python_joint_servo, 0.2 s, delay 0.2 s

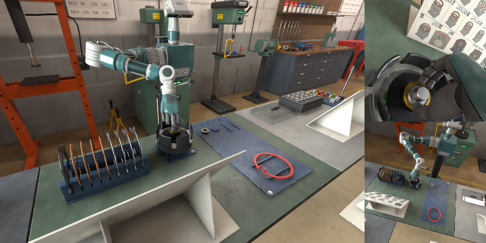R joints 116 63 -123 121 -124 69 -94, 522 -248 122, 1 0 -100, 94 -34 1, 31, tips 15 24 124, 23 70 125, 6 70 125, -10 40 66, -21 39 60. Torso joints 697. Base. Camera 1120 -559 524, -75 44 -49, 50 87 2
arm.servo_j([2.022, 1.108, -2.142, 2.114, -2.159, 1.211, -1.647])
arm.gripper.move(0.031)
arm.move_thumb(0.015, 0.024, 0.124)
arm.move_index(0.023, 0.070, 0.125)
arm.move_middle(0.006, 0.070, 0.125)
arm.move_ring(-0.010, 0.040, 0.066)
arm.move_little(-0.021, 0.039, 0.060)
torso.move(0.697)
base.move(0.000, 0.000, 0.000)

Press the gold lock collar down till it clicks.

arm.servo_j([2.013, 1.104, -2.143, 2.113, -2.167, 1.207, -1.639])
arm.gripper.move(0.033)
arm.move_thumb(0.015, 0.023, 0.124)
arm.move_index(0.023, 0.071, 0.125)
arm.move_ring(-0.010, 0.041, 0.066)
